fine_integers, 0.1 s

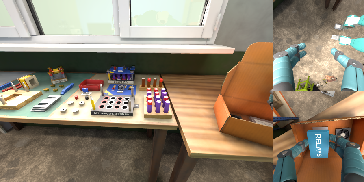R 4 -543 110, -5 -1 -100, 96 29 -5, 51, tips 0 -34 145, 12 34 146, -12 33 147. L 355 100 142, 6 -11 -99, -99 -11 -4, 67, tips 0 43 145, 12 -42 146, -12 -41 146. Base. Head -46 30. Camera 170 -65 309, 60 -62 -50, -72 -70 0
412,-54281,11029,-18541,-24957,625,5052,0,-3408,14545,1152,3360,14647,-1151,3349,14665,35492,10046,14160,23046,-20633,1764,6725,0,4288,14539,1152,-4168,14637,-1152,-4125,14632,0,0,0,-7998,5229

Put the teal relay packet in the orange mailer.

1073,-54546,10963,-18556,-24976,564,3557,0,-2616,14423,1151,2722,14560,-1152,2709,14576,35458,10045,14143,23040,-20632,1768,6752,0,4308,14539,1151,-4204,14639,-1152,-4160,14634,-1,0,0,-7993,5229
